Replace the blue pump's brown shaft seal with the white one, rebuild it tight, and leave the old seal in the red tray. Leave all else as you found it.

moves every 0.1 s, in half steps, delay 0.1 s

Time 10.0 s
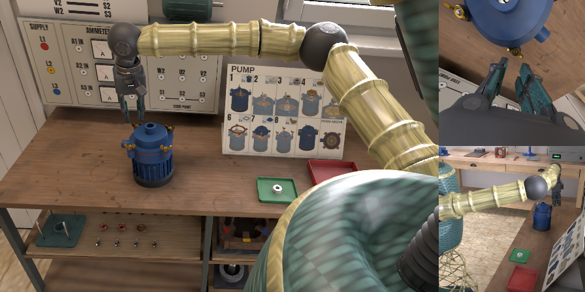C538 R449632448495599513405500467026e572569437

R512500453
R505500487
R495500528
R479500529
R465500502
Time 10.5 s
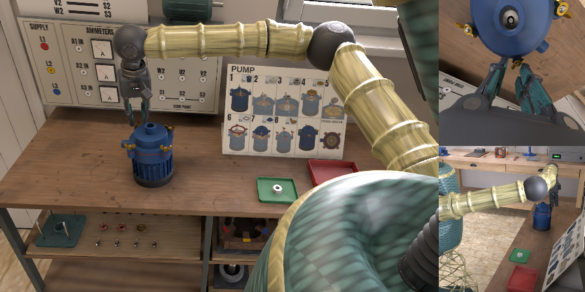C538 R452632446495599513406500467026e575569437

R455496480
R458498478
R493500500
R530500526
R544498525
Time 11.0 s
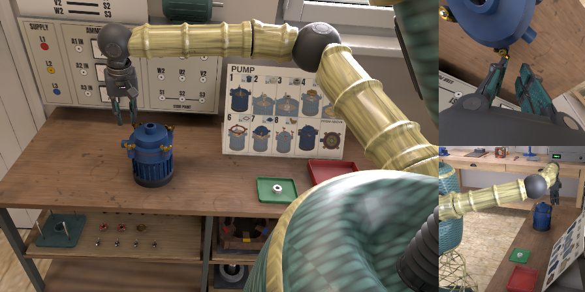C538 R444632445496599513406501467026e567569435

R535498505
R521500471
R513500455
R504500485
R493500522
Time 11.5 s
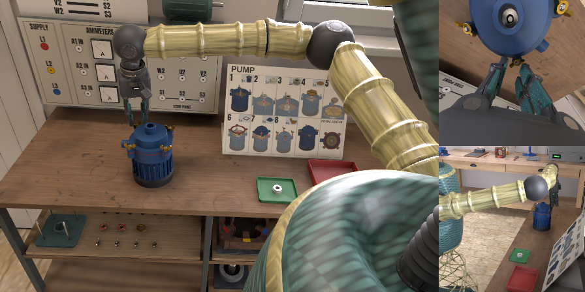C538 R452632443495599514406500467026e575568437

R490500524
R496500508
hold
hold
hold
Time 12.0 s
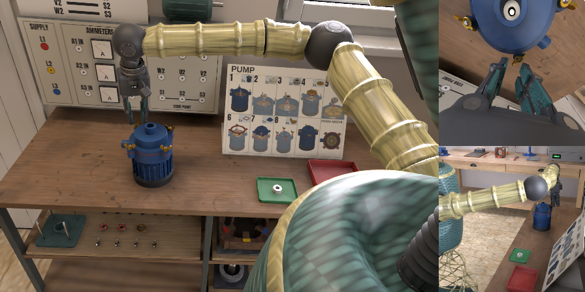C538 R451632446496599513406500467026e574568437

hold
R500500500
hold
hold
R486500500
R470498499e472510495
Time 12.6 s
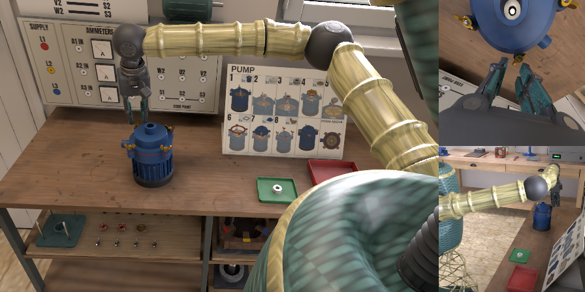C538 R451632446496599513406500467026e574568437

R458500488
R459500479
R493498500
R529498524
R544500525
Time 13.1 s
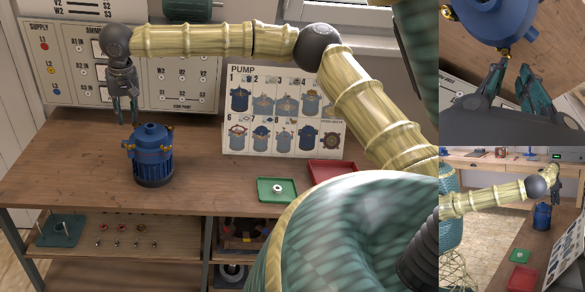C538 R445632446496599513406501467026e567569435

R537500504
R521498471
R513498455
R505500487
R494500526
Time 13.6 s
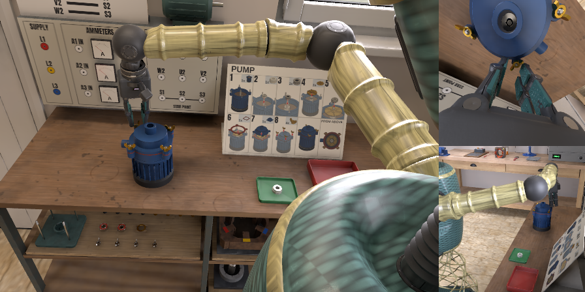C538 R452632443495599514406500467026e575568437

R476502526
R465500502
R456498482
R459498479
R493500500
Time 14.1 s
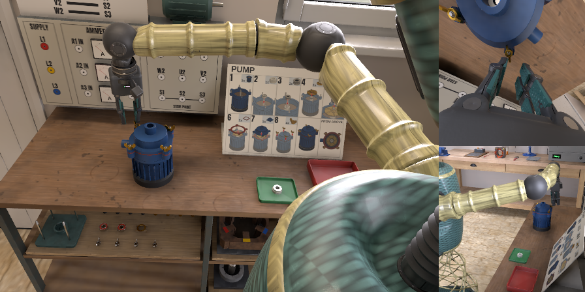C538 R445632445496599513406500467027e569569436

R530500526
R544498525
R535498505
R520500469
R513500455
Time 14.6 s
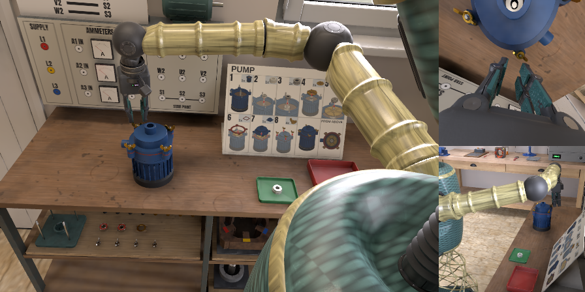C538 R451632447495599513406500467026e574568437

R506500488e504506502
R494500526
R476502526
R465500502
R456496482
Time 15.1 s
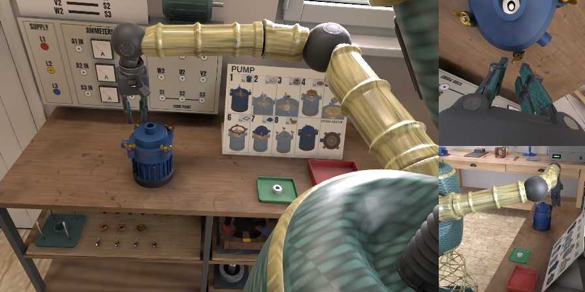C538 R449632447496599513406500467026e573569437

R459496479
R493500500
R530500526
R544498525
R537498504
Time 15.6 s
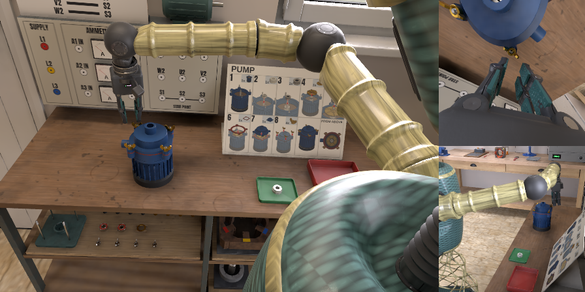C538 R448632448496599513405500467026e570569436

R520500469
R513500455
R504498488
R492498530
R484506530
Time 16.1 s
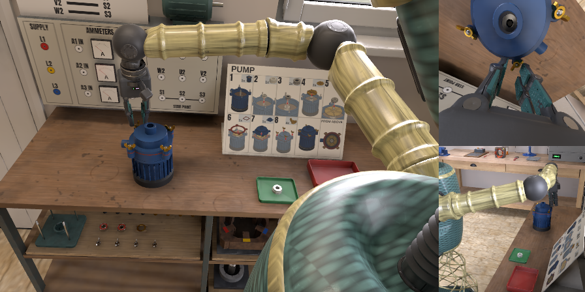C538 R452631444495599514406500467026e575568437

R484510509
hold
R499500498
R501500502501500502474
hold
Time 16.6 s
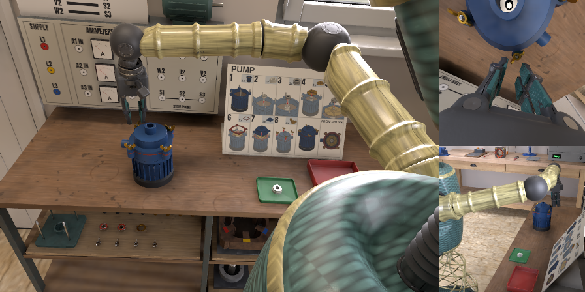C538 R450633447496599513406500467026e573569437

hold
R498500497
hold
R501494497
R499488498
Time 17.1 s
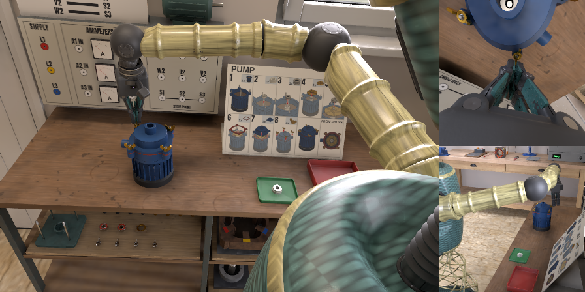C538 R450633447495599514406500467002e573569437

R499484498
R499486498
R502490499
hold
hold
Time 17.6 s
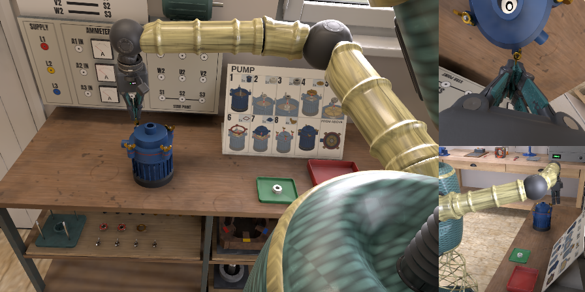C538 R450630447495599514406500467002e573567437

hold
R489484491499506498500
R475472481500514500500
R448480463500528500500
R425500444500540500500
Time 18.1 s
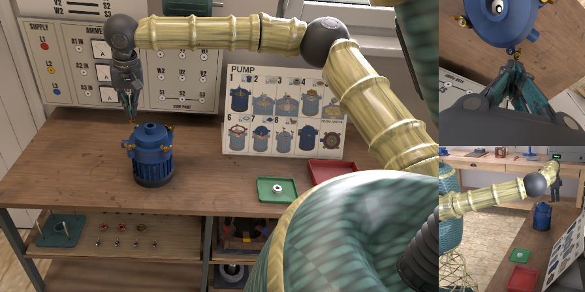C538 R446626444496599514403500475002e570566435

R413524436502544499500e400508464
R414540438502546499500
R420552441501546502500
R424560443501542502500
R429570447501538502500
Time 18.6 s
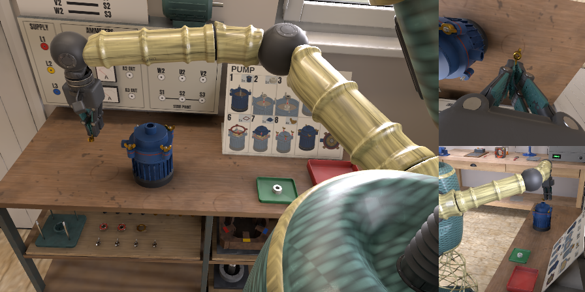C538 R424636428503599514401501517002e545568425

R434580450501534502500
R446590460501530502500
R458594468501524502500
R475584481501514502500
R489568491499506503500
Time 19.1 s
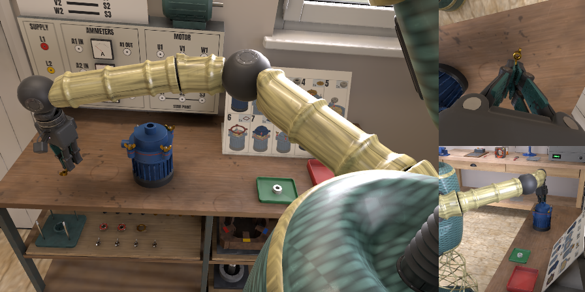C538 R409659416507599513410501544002e525581415

R499552498
R500538500
R500520500
hold
R501504502
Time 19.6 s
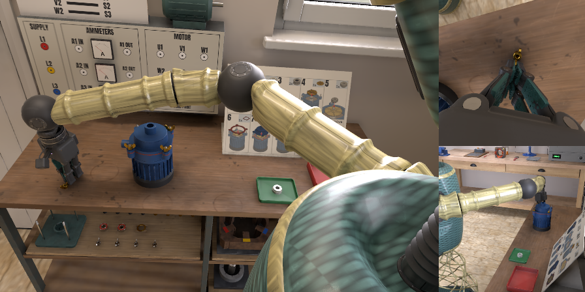C538 R408669416506599512411500545002e523588414

hold
R500504500502500499520
hold
hold
hold
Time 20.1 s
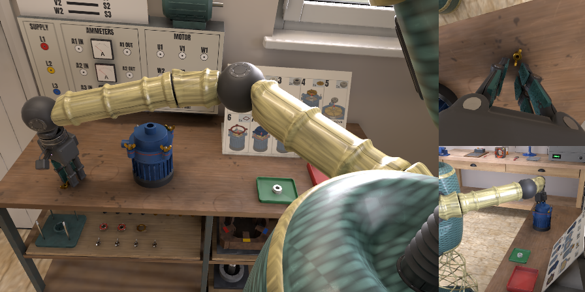C538 R408669416506599513411500545026e522588414

R503496501
R502488499
R500476500
R504446502500502500500
R512416504
